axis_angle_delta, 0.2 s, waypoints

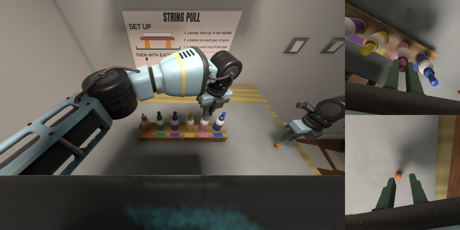R 378 -521 935, 0 1 -100, 10 -100 -1, 28. L 445 -150 1033, 1 -1 -100, 25 -97 1, 14. Base. Head 0 50. Camera 125 1 1408, 64 0 -77, 0 -100 0

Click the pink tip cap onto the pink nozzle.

right position: 0.1 0.0 0.0
left position: 0.0 0.1 -1.3; rotation: 0.67 0.74 0.09 0.5; gripper: 0.0
base: 0.0 0.0 0.0
